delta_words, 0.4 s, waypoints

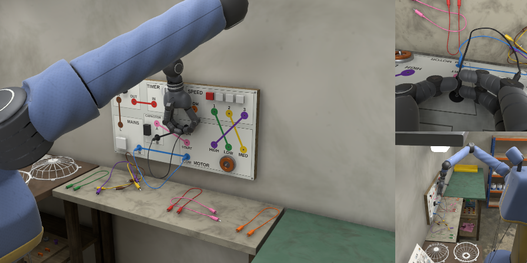R -62 454 1469, 11 98 18, -91 2 41, 2, tips 0 -17 160, 15 6 162, -15 7 162. Base. Camera 1526, 0 29 96, 100 1 0

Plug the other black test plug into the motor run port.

R right 2 away 4 tipaway 1 close 2t500520486i500485488m500484488 B500500500
